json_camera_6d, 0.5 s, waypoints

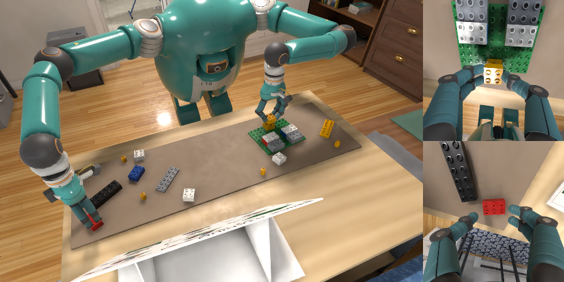R -330 188 679, 5 72 70, 70 47 -53, 53, tips 0 -36 145, 12 34 146, -12 34 146. L 209 -88 918, 8 70 71, -89 37 -27, 25, tips 0 21 144, 12 -22 146, -12 -22 146. Base. Camera 1436, -5 -71 -70
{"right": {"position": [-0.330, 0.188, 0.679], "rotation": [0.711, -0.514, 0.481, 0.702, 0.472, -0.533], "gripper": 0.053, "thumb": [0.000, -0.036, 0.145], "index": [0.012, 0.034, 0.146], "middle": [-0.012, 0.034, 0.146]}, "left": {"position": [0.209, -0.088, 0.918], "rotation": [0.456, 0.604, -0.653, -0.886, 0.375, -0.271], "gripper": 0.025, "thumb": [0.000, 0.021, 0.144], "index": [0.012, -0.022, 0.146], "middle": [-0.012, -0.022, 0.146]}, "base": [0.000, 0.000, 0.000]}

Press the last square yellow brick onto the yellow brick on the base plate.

{"right": {"position": [-0.330, 0.188, 0.679], "rotation": [0.709, -0.514, 0.482, 0.704, 0.471, -0.532], "gripper": 0.055, "thumb": [0.000, -0.038, 0.146], "index": [0.012, 0.036, 0.147], "middle": [-0.012, 0.036, 0.147]}, "left": {"position": [0.208, -0.082, 0.922], "rotation": [0.454, 0.605, -0.654, -0.888, 0.371, -0.272], "gripper": 0.011, "thumb": [0.000, -0.004, 0.133], "index": [0.012, 0.000, 0.138], "middle": [-0.012, 0.000, 0.138]}, "base": [0.000, 0.000, 0.000]}
